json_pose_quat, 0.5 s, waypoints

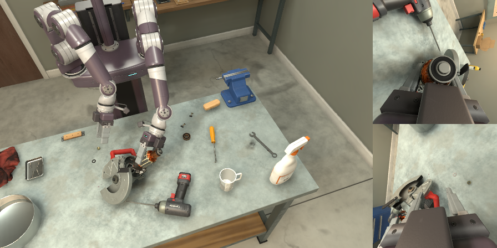R 442 -128 1067, 45 -38 -80, -88 -30 -36, 56. L 592 24 1028, 50 -57 -65, 17 -67 72, 62. Base. Camera 1210 42 2007, -60 16 -78, 30 95 -3
{"right": {"position": [0.442, -0.128, 1.067], "rotation": [0.008, 0.743, -0.592, 0.312], "gripper": 0.056}, "left": {"position": [0.592, 0.024, 1.028], "rotation": [0.361, 0.891, 0.180, 0.210], "gripper": 0.062}, "base": [0.000, 0.000, 0.000]}

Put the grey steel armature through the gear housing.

{"right": {"position": [0.442, -0.128, 1.068]}, "left": {"position": [0.590, 0.018, 1.036], "rotation": [0.333, 0.898, 0.170, 0.233], "gripper": 0.052}}
